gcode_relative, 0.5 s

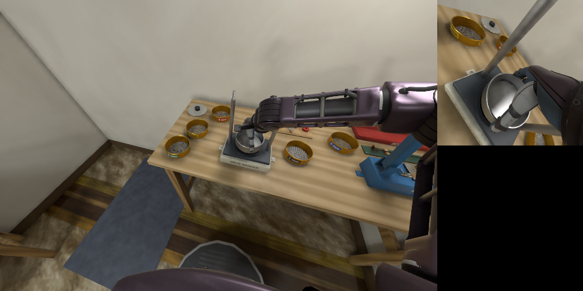R 511 -23 94, -4 -1 -100, 97 25 -4, 81, tips 13 -17 100, 18 96 101, 4 95 102, -10 93 101, -24 87 86. Base. Head 11 50. Camera 128 13 490, 63 12 -76, 19 -98 0

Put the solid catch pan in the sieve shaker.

G91 G1 X-0.6 Y1.1 Z1.1
M100 (thumb) -0.4 -1.6 -0.2
M100 (middle) 1.0 -1.0 0.8
M100 (ring) 0.0 -1.6 -0.1
